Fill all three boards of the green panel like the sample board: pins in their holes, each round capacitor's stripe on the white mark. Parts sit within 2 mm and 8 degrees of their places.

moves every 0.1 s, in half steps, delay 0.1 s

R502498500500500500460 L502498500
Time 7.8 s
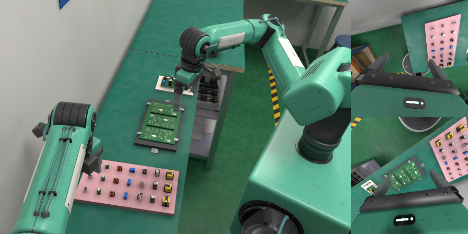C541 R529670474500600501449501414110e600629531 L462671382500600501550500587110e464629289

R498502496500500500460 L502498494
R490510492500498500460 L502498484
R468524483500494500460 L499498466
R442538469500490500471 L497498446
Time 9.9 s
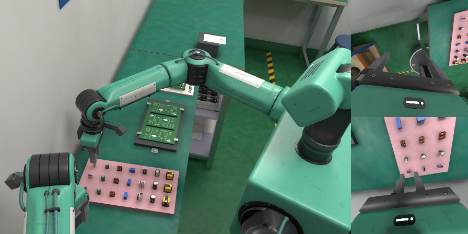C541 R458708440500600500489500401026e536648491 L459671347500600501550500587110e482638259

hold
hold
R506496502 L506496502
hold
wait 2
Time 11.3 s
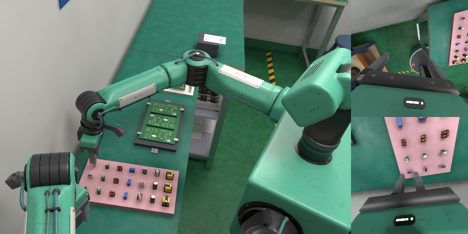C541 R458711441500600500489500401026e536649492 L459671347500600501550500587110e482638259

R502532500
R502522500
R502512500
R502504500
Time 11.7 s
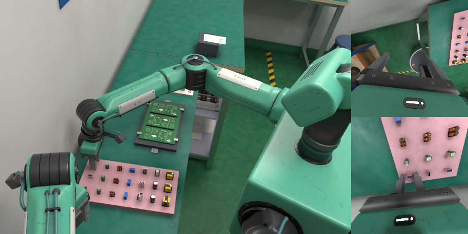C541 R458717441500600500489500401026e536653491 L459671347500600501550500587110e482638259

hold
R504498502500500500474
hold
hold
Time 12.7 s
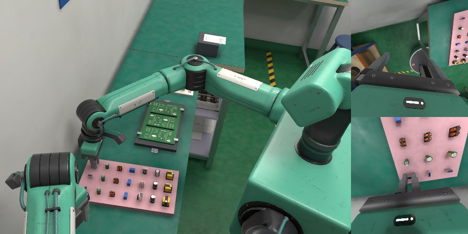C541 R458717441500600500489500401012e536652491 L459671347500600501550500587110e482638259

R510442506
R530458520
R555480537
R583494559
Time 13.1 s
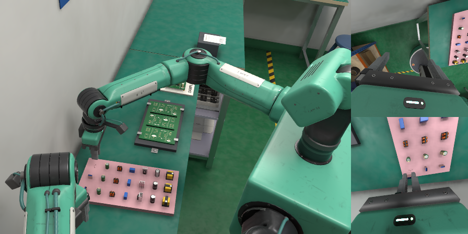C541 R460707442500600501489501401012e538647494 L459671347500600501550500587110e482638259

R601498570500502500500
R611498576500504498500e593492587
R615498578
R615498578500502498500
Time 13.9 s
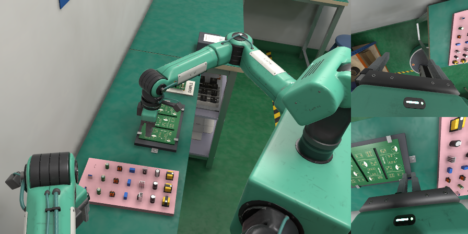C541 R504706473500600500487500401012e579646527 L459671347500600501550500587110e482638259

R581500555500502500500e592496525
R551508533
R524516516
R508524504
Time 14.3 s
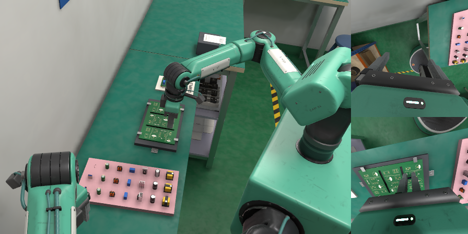C541 R521707484499600500485500401012e600645533 L460671348500600501550500587110e482638259

R502524500
R502514500
hold
hold
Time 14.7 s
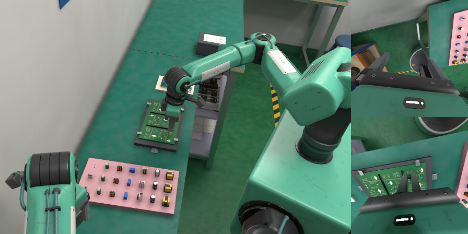C541 R521712485500600500485500401012e600648533 L459671348500600500550500587110e482638259

hold
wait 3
R500498498
hold
hold
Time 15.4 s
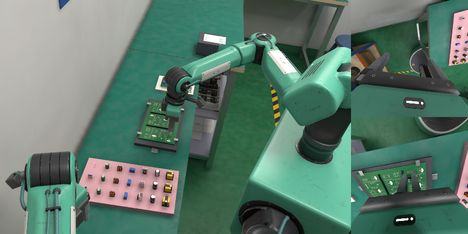C541 R521712485500600500485500401012e600648533 L460671347500600501550500587110e482638259

hold
hold
hold
R502500500
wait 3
R502504500
R502510500
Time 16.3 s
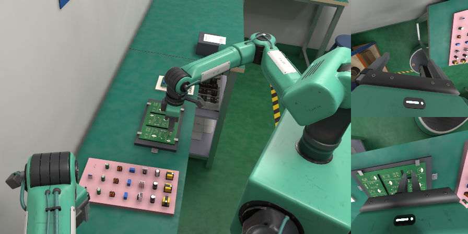C541 R521712485500600500485500401012e600648533 L460671347500600501550500587110e482638259

R502512500
R502512500
R502510500
R502506500
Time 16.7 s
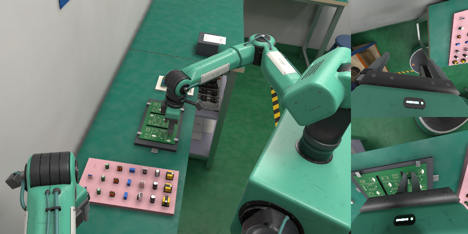C541 R521715485500600500485500401012e600649533 L460671347500600501550500587110e482638259

R502504500
R504504500
R504506500
R502506500
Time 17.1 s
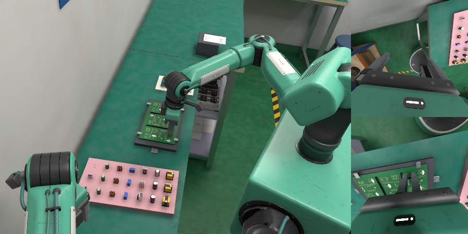C541 R521716485500600500485500401012e600649533 L460671347500600501550500587110e482638259

R502504500
hold
hold
R502502500500498500510
R502502500500498500507
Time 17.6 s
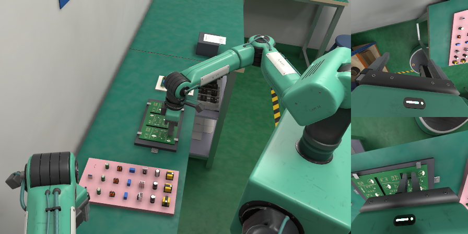C541 R521717485500600500485500401012e600650533 L460671347500600501550500587110e482638259

hold
hold
R502490500
R502476500
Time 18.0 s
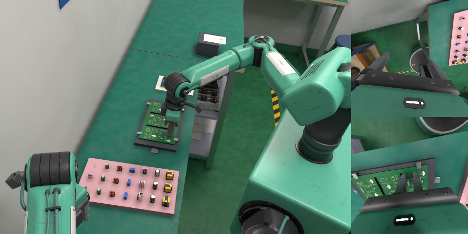C541 R521717485500600500486500401019e600650533 L459671348500600500550500587110e482638259

R500462498
R496454494
R482462478
R461480457
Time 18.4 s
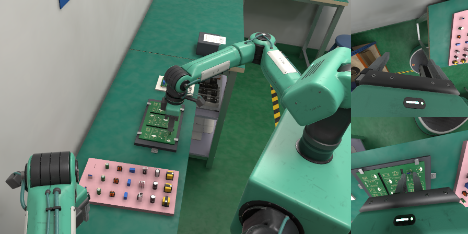C541 R520709484500600501486500401019e600647533 L460671348500600500550500587110e482638259

R439494433500500498507e408492475
R421498415e381492460
R413498405500498500500
R412500401
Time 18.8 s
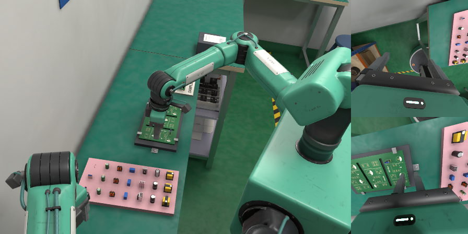C541 R506708469501600501486501401026e581646528 L459671348500600500550500587110e482638259

R412500401500498502500
R412498403500498502500
R410498403
R410498403500498502500
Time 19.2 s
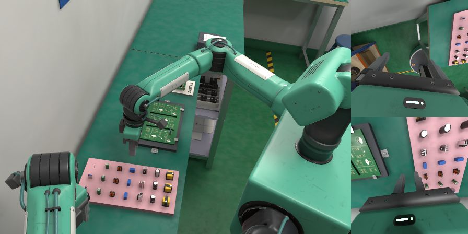C541 R486708448501600501487501401026e556647513 L459671347500600500550500587110e482638259

R410498403
R411498405
R413500407498498502500
R423502417
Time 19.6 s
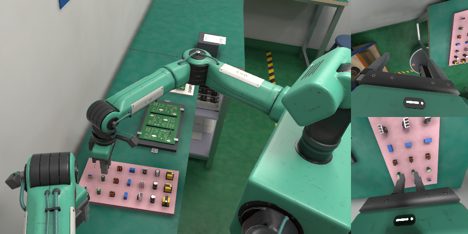C541 R467708427501600501488501401026e537648492 L459671347500600500550500587110e482638259

R441506437
R465512465
R484512486
R496506498
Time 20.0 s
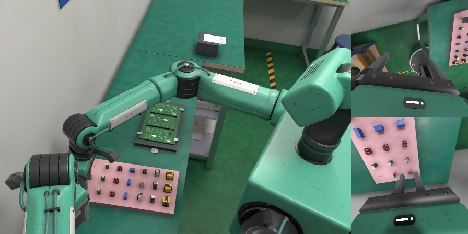C541 R455710415501600501489501401026e527649475 L459671347500600501550500587110e482638259

hold
hold
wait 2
R504498502
hold
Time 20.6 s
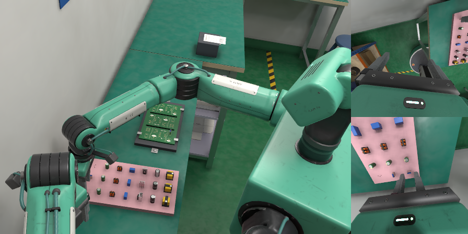C541 R455711415500600500489500401026e527650474 L459671347500600501550500587110e482638259

hold
hold
R502508502
R502518502
R504526502
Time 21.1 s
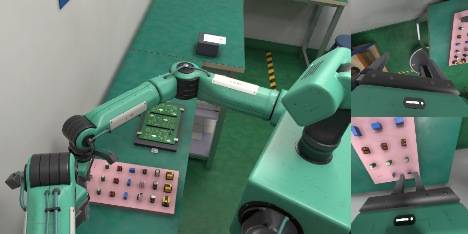C541 R455711415500600500489500401026e527650474 L459671347500600501550500587110e482638259

R504530500
R502524500
R502514500
hold
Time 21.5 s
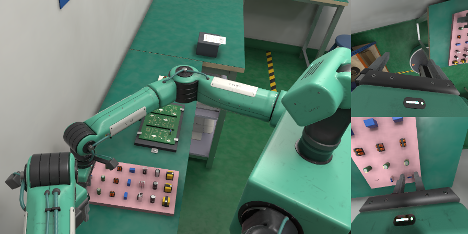C541 R455717415500600500489500401026e527654474 L459671347500600501550500587110e482638259

hold
R502498502500500500474
hold
hold
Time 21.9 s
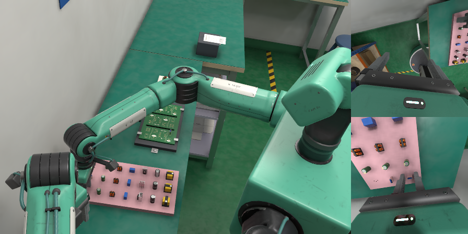C541 R455718415500600500489500401016e527654474 L459671347500600501550500587110e482638259

hold
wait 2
R502482500
R504466500
R504448502
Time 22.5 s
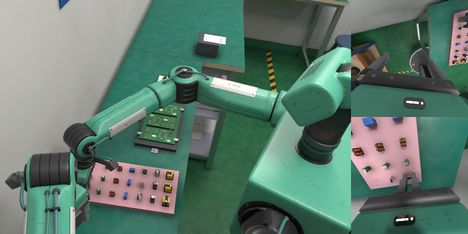C541 R455717415500600500489500401012e527653474 L459671347500600501550500587110e482638259

R506440508500506500500
R516456526500526500500
R529482548500550500500
R539496573500576500500e535492567
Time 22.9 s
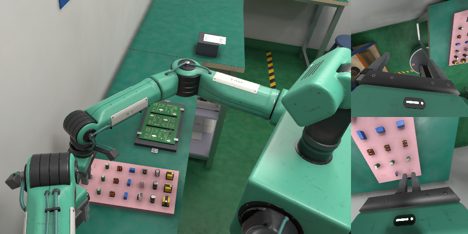C541 R457707417500600501481501402012e528648477 L459671347500600501550500587110e482638259

R549498589500594498500e547490577
R556498597500604498500
R556500597500606498500
R556498597500606500500
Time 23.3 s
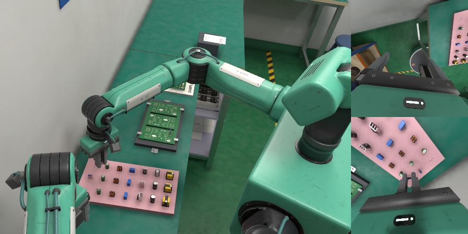C541 R466707435500600500425500433012e538646494 L460671347500600501550500587110e482638259

R556498597500606500500
R554498597500606500500
R554498599500608498500
R556498597500608498500
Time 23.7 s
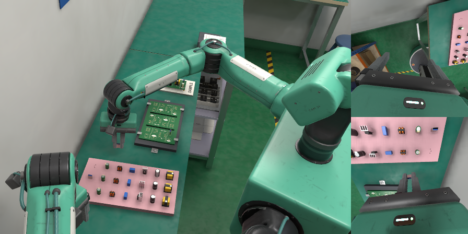C541 R477707456500600500400500506012e553646510 L459671347500600501550500587110e482638259

R556498597500608500500
R556498599500606500500e577494547
R554498599500606500500e579494543
R554498597500606500500e577496537
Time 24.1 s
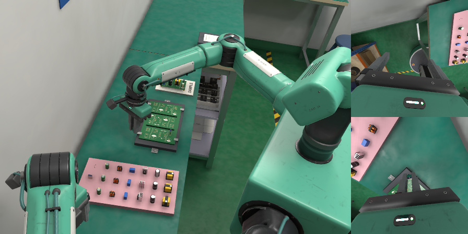C541 R489707477499600500434500575012e570645522 L459671347500600501550500587110e482638259

R553500591500600498500
R543500575500580498500
R531500554502558498500
R516514528502532500500
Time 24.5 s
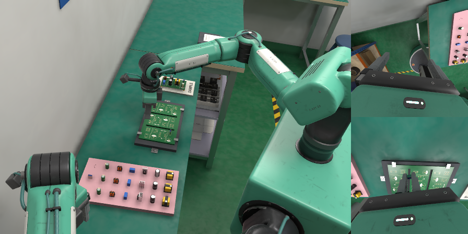C541 R499707496500600500500500600012e586645529 L460671347500600501550500587110e482638259

R506528510500512500500
R502532502500502500500
R502524500
R502512498
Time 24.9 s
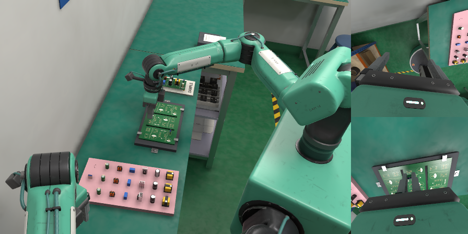C541 R501712500500600500515500599012e589647530 L459671347500600501550500587110e482638259

R502504498
hold
hold
hold
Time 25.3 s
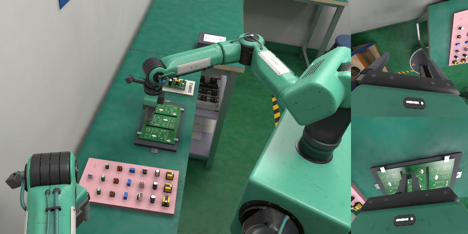C541 R501714500500600501514499599012e589648530 L460671347500600501550500587110e482638259

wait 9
R500502498
R500506496502502502500
R502508498
R502506500500500500500
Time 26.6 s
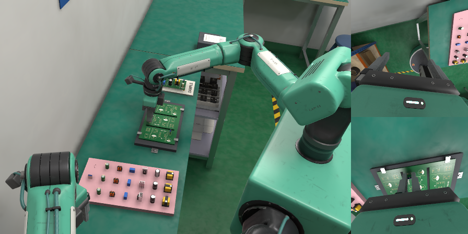C541 R501715499499600501515499599012e588648530 L459671347500600501550500587110e482638259

R502504500
R502504500
R502504500
R502508500
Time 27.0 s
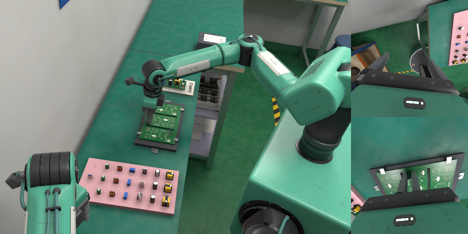C541 R501716499499600501515499599012e588649530 L460671347500600501550500587110e482638259

hold
hold
R502500500
R504494500
hold
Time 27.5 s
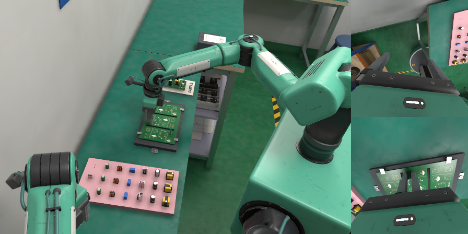C541 R501716499499600501515499599012e588649530 L460671347500600501550500587110e482638259

R502496500
R502500500
R502504500
R502506500
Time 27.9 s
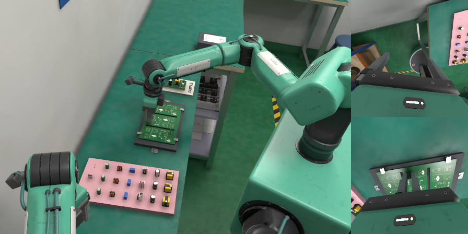C541 R501715499499600501515499599012e588649530 L460671347500600501550500587110e482638259

R502506500
R502504500
hold
hold
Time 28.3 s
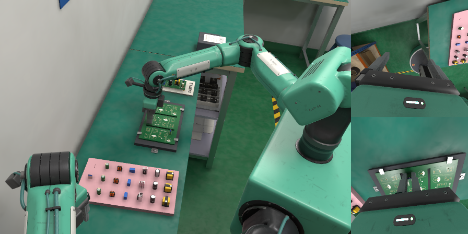C541 R501717499500600501515499599012e588649530 L459671347500600501550500587110e482638259

R502500500500500500510
R502500500500500500507
hold
hold
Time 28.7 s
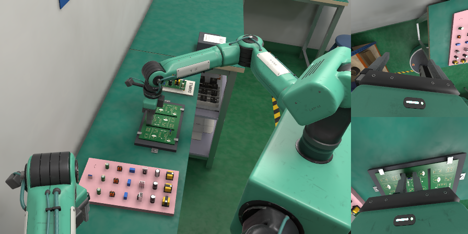C541 R501717499500600501515499599019e588649530 L460671347500600501550500587110e482638259

R502490500
R502474500
R500462498
R498454494500504500500e496476498
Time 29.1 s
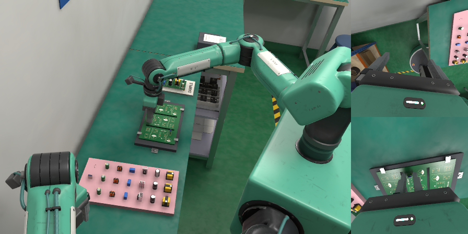C541 R501714499500600501515499599019e588649530 L459671347500600500550500587110e482638259

R488462476500514500500
R471480450500530500500
R455496421500548500507
R440498399500562500500
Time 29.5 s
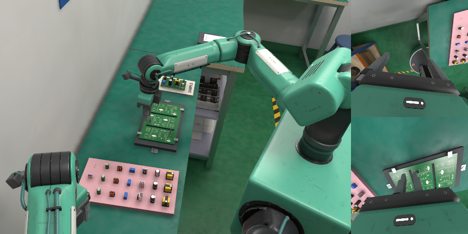C541 R496708492500600501530499595019e584645528 L460671347500600500550500587110e482638259

R430498385500570500500
R430498383500570500500e395498438
R430500381498572500500e397500430
R430498383498574502500e403500424
